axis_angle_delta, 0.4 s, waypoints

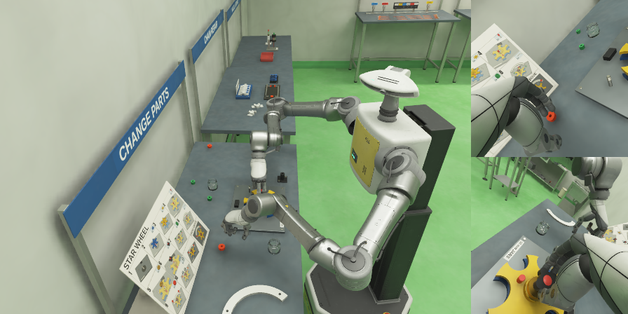R 530 -48 107, -2 0 -100, 20 98 0, 29, tips 15 26 134, 26 71 135, 7 73 135, -12 47 60. L 660 178 93, 0 0 -100, -85 53 0, 42, tips 14 -22 134, 26 -79 135, 7 -80 135, -11 -43 71. Base. Camera 696 1084 1070, -4 -83 -56, -100 8 -5

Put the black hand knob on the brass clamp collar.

right position: 0.0 0.0 -0.6; rotation: -0.10 -0.64 -0.76 0.1; gripper: 1.4; thumb: 0.3 3.9 -1.6; index: -0.3 -1.9 -0.6; middle: -0.1 -1.9 -0.8; ring: 0.0 0.0 0.0
left position: 0.0 0.0 0.0; gripper: 4.1; thumb: 0.0 0.0 0.0; index: 0.0 0.0 0.0; middle: 0.0 0.1 0.0; ring: 0.0 0.0 -0.1
base: 0.0 0.0 0.0
